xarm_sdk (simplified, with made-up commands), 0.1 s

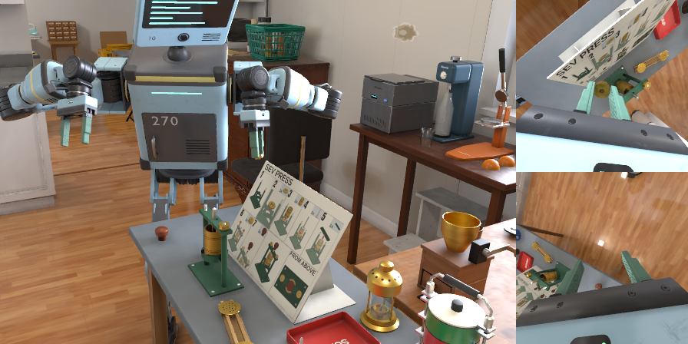R 497 -248 344, 50 -1 -87, -44 -86 -24, 70. L 514 267 319, 27 7 -96, 89 -39 22, 27. Base. Camera 1843 210 765, -93 4 -35, 4 100 2
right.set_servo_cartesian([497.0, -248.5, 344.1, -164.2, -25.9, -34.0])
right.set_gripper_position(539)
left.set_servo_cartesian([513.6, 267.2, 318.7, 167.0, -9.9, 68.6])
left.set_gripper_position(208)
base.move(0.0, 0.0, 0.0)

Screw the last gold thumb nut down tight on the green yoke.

right.set_servo_cartesian([497.0, -248.4, 344.2, -164.2, -25.9, -34.0])
left.set_servo_cartesian([536.1, 217.2, 299.0, 171.5, -6.7, 67.0])
left.set_gripper_position(1)
